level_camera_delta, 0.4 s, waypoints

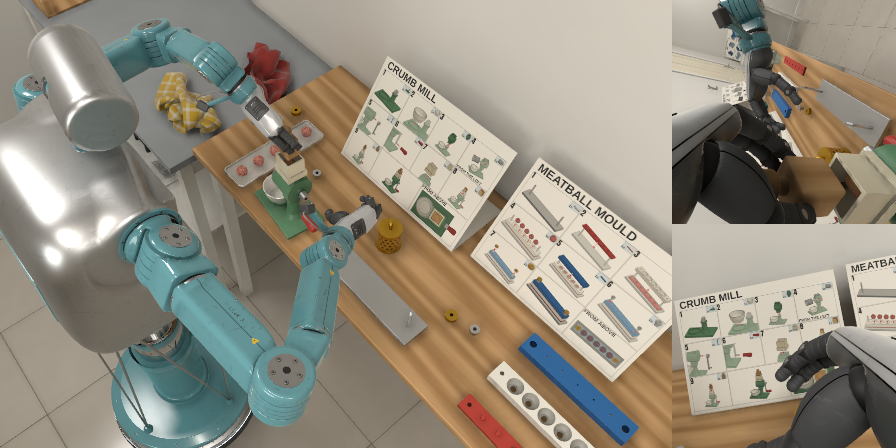R 36 1064 766, -24 61 75, 95 -2 32, 63, tips 15 8 124, 24 86 125, 7 86 125. L -98 1000 903, 44 87 24, -58 7 82, 36, tips 15 -21 124, 24 -72 125, 7 -72 125. Base. Camera 2150, 1 83 56, 100 -1 0

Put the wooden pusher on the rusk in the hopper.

R500500500499499500501t500500500i500500500m500500500 L501504500500498500486t502470491i498517496m499515495 B500500500
